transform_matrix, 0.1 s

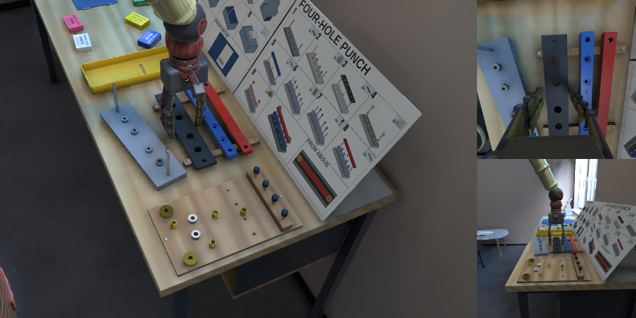R 645 330 27, 0 0 -100, 100 -7 0, 61. Camera 264 -408 869, 39 52 -76, 85 -51 9
matrix: 0.074 0.997 0.002 0.645 0.997 -0.074 -0.001 0.330 -0.001 0.002 -1.000 0.027; gripper: 0.061

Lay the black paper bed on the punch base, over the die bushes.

matrix: 0.074 0.997 0.001 0.645 0.997 -0.074 -0.002 0.329 -0.002 0.002 -1.000 0.028; gripper: 0.039
